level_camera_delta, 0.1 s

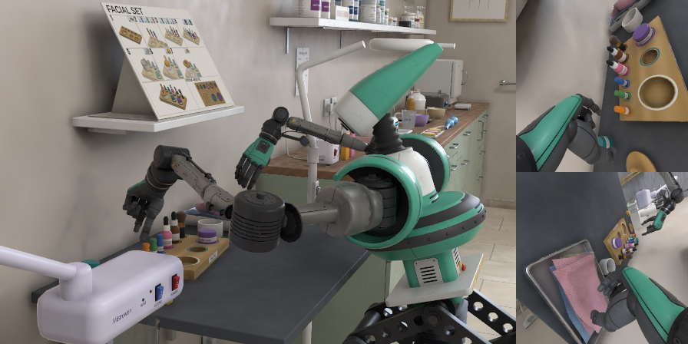R -14 436 2146, -37 89 27, -27 18 -95, 36, tips 15 21 124, 21 72 125, 4 73 125, -12 72 122, -27 75 109. L -266 449 1621, -32 94 -12, 34 -1 -94, 44, tips 15 -6 124, 15 -87 125, 7 -44 74, -10 -40 66, -22 -39 60. Base. Camera 1343, 0 18 98, 100 -2 0

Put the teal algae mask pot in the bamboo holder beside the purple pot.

R500500500500500500501t500499500i500500500m500500500r500500500l500500500 L471508487500505501500t500500500i500500500m500500500r500500500l501499499 B500500500
